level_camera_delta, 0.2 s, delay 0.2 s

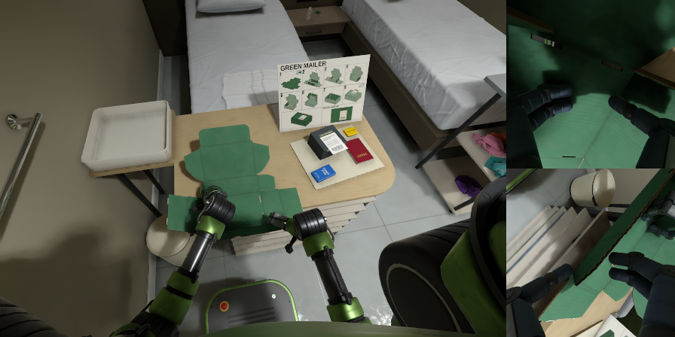R 90 837 278, -53 76 39, -74 -63 24, 46, tips 0 -32 129, 12 31 131, -12 31 131. L -134 859 353, -2 99 13, -40 -13 90, 45, tips 0 32 130, 12 -30 129, -12 -31 130. Base. Head -10 58. Camera 864, 0 85 53, 100 0 0

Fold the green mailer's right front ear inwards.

R470487529500476498501t500500500i500500500m500500500 L500508499500500500501t500500500i500499502m500500500 B500500500 E501500
